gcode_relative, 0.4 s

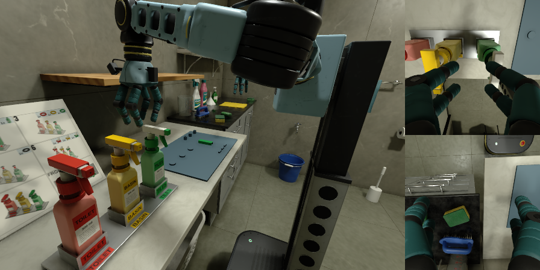R 348 -347 255, 0 0 -100, 0 100 0, 112, tips 19 -66 131, 19 66 131, -19 66 131, -19 -66 131. L 400 450 254, 3 2 -100, 3 -100 -2, 35, tips 19 25 131, 19 -26 131, -19 -26 131, -19 26 130. Base. Camera 70 795 376, 39 -86 -34, -90 -43 4

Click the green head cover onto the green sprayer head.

T2 G91 G1 X6.0 Y-93.7 Z-7.8 A0.0 B0.0 C0.0 S35.3
